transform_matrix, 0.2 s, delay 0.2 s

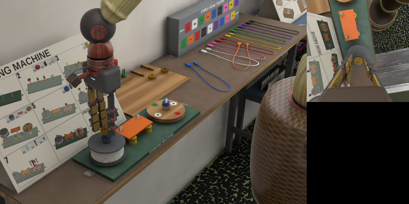R 478 393 113, 0 -1 -100, -98 20 0, 36. Base. Camera -178 1136 761, 48 -71 -51, -83 -56 0
matrix: -0.198 -0.980 0.001 0.478 -0.980 0.198 -0.008 0.393 0.008 -0.003 -1.000 0.113; gripper: 0.036
base: 0.000 0.000 0.000

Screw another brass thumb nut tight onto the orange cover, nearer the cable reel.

matrix: -0.194 -0.981 0.002 0.482 -0.981 0.194 -0.009 0.380 0.009 -0.003 -1.000 0.140; gripper: 0.040
